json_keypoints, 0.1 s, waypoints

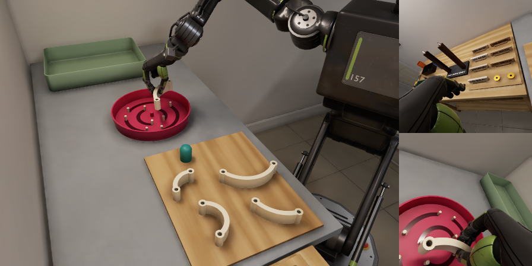R 286 -584 101, 1 0 -100, 30 -95 0, 6, tips 15 35 124, 24 56 126, 7 57 125, -10 42 56, -22 42 51. L 400 148 280, 0 1 -100, -100 0 0, 96, tips 15 12 123, 21 -106 124, 4 -106 125, -13 -107 122, -28 -104 102. Base. Camera 935 17 610, -66 -44 -62, -57 82 2
{"right": {"points": [285.1, -583.8, 220.5, 281.9, -571.2, 100.5, 290.0, -596.2, 100.5], "thumb": [15.1, 34.9, 124.3], "index": [23.6, 55.7, 126.0], "middle": [6.9, 56.6, 125.1], "ring": [-9.7, 42.5, 56.1], "little": [-21.9, 41.7, 51.1]}, "left": {"points": [399.6, 147.3, 400.1, 342.0, 148.0, 279.9, 458.0, 148.0, 280.4], "thumb": [15.0, 12.0, 123.1], "index": [21.1, -105.7, 124.2], "middle": [4.0, -106.2, 125.3], "ring": [-12.5, -106.9, 121.6], "little": [-28.2, -104.4, 102.2]}, "base": [0.0, 0.0, 0.000]}

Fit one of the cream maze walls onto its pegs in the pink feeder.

{"right": {"points": [281.1, -623.0, 220.4, 281.3, -613.2, 100.4, 281.3, -633.2, 100.4], "thumb": [18.0, 54.8, 117.2], "index": [22.1, 45.1, 121.9], "middle": [6.0, 48.0, 120.7], "ring": [-9.7, 42.7, 56.0], "little": [-21.5, 41.3, 51.7]}, "left": {"points": [400.3, 148.3, 400.0, 342.2, 148.4, 280.1, 458.2, 148.4, 280.0]}, "base": [0.0, 0.6, 0.000]}
